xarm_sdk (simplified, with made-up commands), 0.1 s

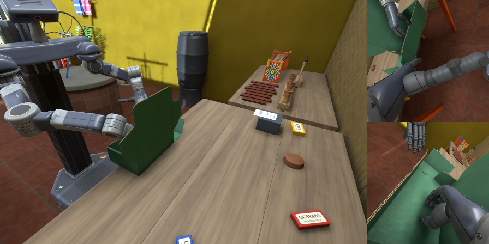R 633 -38 797, 0 0 -100, 7 100 0, 31, tips 15 23 124, 21 68 125, 4 69 125, -12 69 121, -27 72 109. L 415 222 812, -3 25 -97, -70 69 20, 96, tips 122 -1 31, 26 -144 97, 5 -153 102, -17 -145 97, -38 -125 84. Base. Camera 1079 -469 1334, -41 74 -53, 87 49 1
right.set_servo_cartesian([633.3, -38.4, 797.3, -180.0, 0.1, 176.2])
right.set_gripper_position(272)
right.move_thumb(15.4, 23.1, 124.1)
right.move_index(20.9, 68.4, 125.0)
right.move_middle(4.1, 69.0, 125.1)
right.move_ring(-12.4, 69.2, 121.1)
right.move_little(-27.4, 71.6, 109.0)
left.set_servo_cartesian([414.8, 222.1, 812.0, 168.3, 8.9, -136.2])
left.set_gripper_position(850)
left.move_thumb(121.8, -0.5, 31.3)
left.move_index(26.3, -143.6, 96.5)
left.move_middle(4.7, -153.2, 101.8)
left.move_ring(-17.4, -144.9, 97.3)
left.move_little(-38.2, -124.5, 83.7)
base.move(0.0, 0.0, 0.0)

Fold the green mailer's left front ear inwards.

right.set_servo_cartesian([632.8, -39.9, 786.5, -180.0, -0.1, 176.2])
right.set_gripper_position(236)
right.move_thumb(15.4, 27.1, 124.1)
right.move_index(20.9, 67.5, 125.0)
right.move_middle(4.1, 68.0, 125.1)
right.move_ring(-13.0, 68.8, 121.1)
right.move_little(-27.9, 71.6, 108.8)
left.set_servo_cartesian([442.1, 220.4, 806.9, 165.1, 9.6, -138.2])
left.move_thumb(121.7, -0.5, 31.4)
left.move_ring(-17.5, -145.1, 97.2)
left.move_little(-38.2, -124.8, 83.7)
base.move(0.0, 0.1, 0.0)
